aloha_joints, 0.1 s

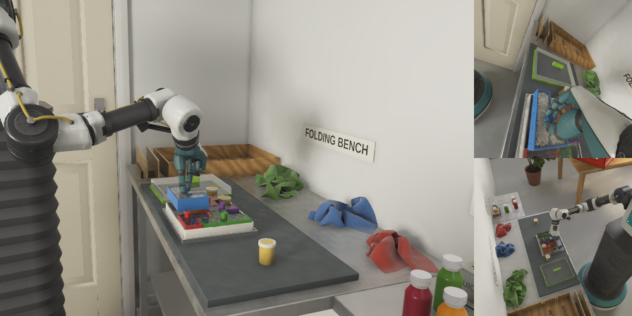R joints 6 40 102 67 -80 -46, 423 -342 109, -2 -2 -100, 57 82 -3, 9, tips 15 32 125, 24 55 126, 7 57 125, -10 42 58, -21 41 52. Torso joints 434. Base. Camera -13 -1327 421, 51 84 -21, 86 -51 3
[0.106, 0.704, 1.779, 1.173, -1.404, -0.802, 0.09, 0.015, 0.032, 0.125, 0.024, 0.055, 0.126, 0.007, 0.057, 0.125, -0.010, 0.042, 0.058, -0.021, 0.041, 0.052, 0.434, 0.000, 0.000, 0.000]

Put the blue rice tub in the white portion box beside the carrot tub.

[0.107, 0.680, 1.751, 1.152, -1.399, -0.828, 0.00, 0.017, 0.041, 0.123, 0.023, 0.050, 0.124, 0.006, 0.054, 0.124, -0.010, 0.042, 0.058, -0.021, 0.042, 0.052, 0.434, 0.000, 0.000, 0.000]
